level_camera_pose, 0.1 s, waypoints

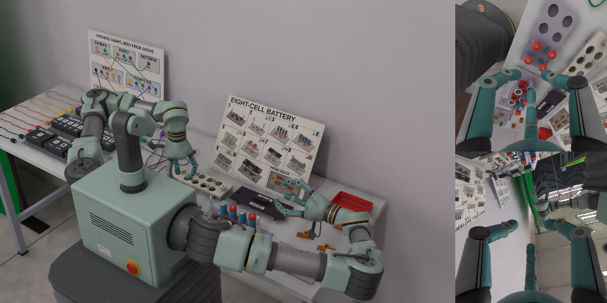R 145 1033 1337, -81 0 59, -42 -71 -57, 51, tips 0 -33 147, 29 16 146, -29 17 147. L -188 1086 1521, -1 100 0, -39 0 92, 39, tips 0 27 147, 24 -13 147, -24 -13 147. Base. Camera 1263, -1 55 84, 100 3 0
R536758584419500559458429443051t500500500i500500500m500500500 L453772630499600500461500592039t500500500i500500500m500500500 B500500500

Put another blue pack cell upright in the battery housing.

Rm500501500 L444778634499600500461500592050t500506500i505496500m495497500
